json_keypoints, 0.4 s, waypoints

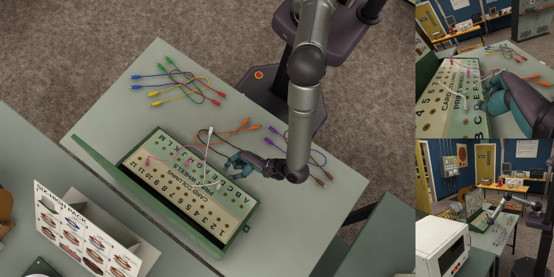R 621 84 914, 68 -34 -65, -45 -89 -1, 7, tips 15 31 124, 16 63 126, 6 43 75, -10 40 66, -22 39 60. Base. Camera 908 222 2192, -25 -20 -95, -61 80 -1
{"arm": {"points": [538.4, 124.5, 991.7, 626.7, 96.3, 914.3, 614.5, 72.0, 914.0], "thumb": [15.2, 31.2, 123.8], "index": [15.6, 63.4, 125.5], "middle": [6.5, 43.4, 74.7], "ring": [-9.9, 40.1, 66.4], "little": [-21.7, 38.7, 60.0]}, "base": [0.0, 0.0, 0.000]}

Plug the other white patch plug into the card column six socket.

{"arm": {"points": [544.1, 79.0, 1035.1, 580.2, 58.7, 921.6, 575.5, 32.3, 928.2], "thumb": [15.3, 30.6, 124.0], "index": [15.6, 62.9, 124.8], "middle": [6.4, 43.4, 75.0], "ring": [-9.7, 40.1, 66.8], "little": [-21.5, 38.8, 60.2]}, "base": [0.1, 0.0, 0.000]}
